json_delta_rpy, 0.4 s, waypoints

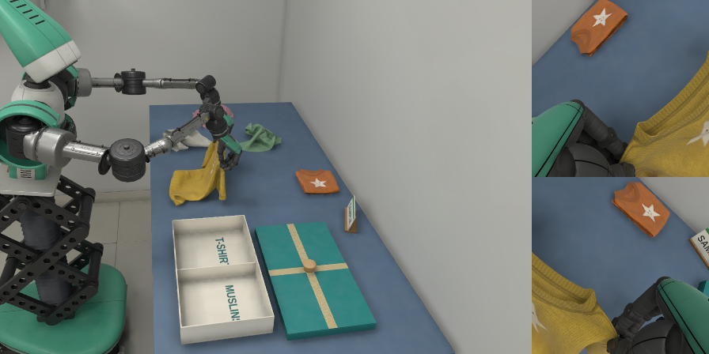R 627 -85 154, -26 1 -96, 96 11 -26, 0, tips 15 43 124, 23 53 127, 7 45 122, -13 47 122, -27 49 109. L 628 110 149, -28 0 -96, -95 16 28, 0, tips 15 -40 125, 22 -51 126, 5 -48 126, -12 -47 122, -28 -49 109. Base. Camera 428 -1508 990, 21 83 -52, 98 -20 7

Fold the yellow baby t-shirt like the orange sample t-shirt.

{"right": {"position": {"x": -2.4, "y": 2.5, "z": 0.5}, "rotation": {"roll": 0.0, "pitch": 0.0, "yaw": 0.5}, "thumb": {"thumb_x": 6.0, "thumb_y": 39.6, "thumb_z": -24.5}, "index": {"index_x": -4.3, "index_y": -27.9, "index_z": -14.0}, "middle": {"middle_x": -1.7, "middle_y": -5.6, "middle_z": -3.9}, "ring": {"ring_x": 0.0, "ring_y": -0.1, "ring_z": 0.0}, "little": {"little_x": 0.1, "little_y": 0.0, "little_z": 0.0}}, "left": {"position": {"x": -3.4, "y": 1.9, "z": 0.5}, "rotation": {"roll": 0.0, "pitch": 0.0, "yaw": 0.5}, "thumb": {"thumb_x": 5.8, "thumb_y": -41.3, "thumb_z": -24.3}, "index": {"index_x": -3.5, "index_y": 25.3, "index_z": -12.8}, "middle": {"middle_x": 0.5, "middle_y": 12.6, "middle_z": -7.5}, "ring": {"ring_x": 0.0, "ring_y": 0.1, "ring_z": 0.0}, "little": {"little_x": 0.1, "little_y": 0.0, "little_z": 0.0}}, "base": {"forward": 1.8, "left": 1.4, "turn_left": -0.2}}
